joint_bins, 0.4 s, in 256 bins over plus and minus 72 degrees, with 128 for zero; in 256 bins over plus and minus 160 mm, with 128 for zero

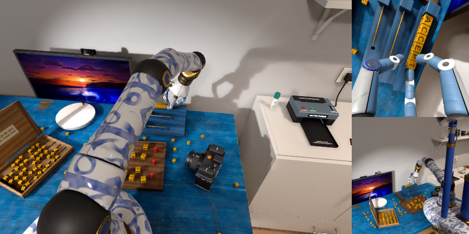R joints 13 69 -15 46 38 72 -24, 685 -105 104, 8 38 -92, 99 -15 3, 26, tips 0 -21 146, 18 10 146, -19 10 147. Torso joints 588. Base. Camera -77 -167 731, 73 3 -68, 7 -100 3

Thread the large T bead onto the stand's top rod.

128 126 128 129 128 129 128 45 128 128 128 128 128 128 128 129 128 128 128 128 128
